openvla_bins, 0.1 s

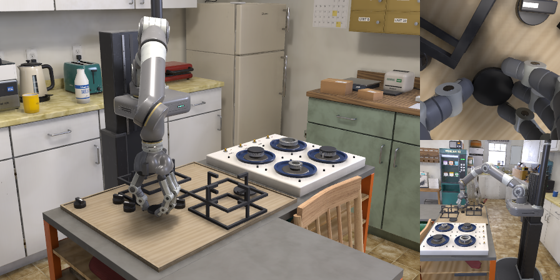R -164 194 1375, 1 96 29, 96 7 -26, 45, tips 0 -32 175, 30 21 176, 0 37 179, -30 21 176. Base. Camera 645, 0 -96 -30

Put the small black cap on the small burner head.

132 111 126 128 128 128 52 128 128 128 128 128 128 128 127 127 128 128 128 128 128 128
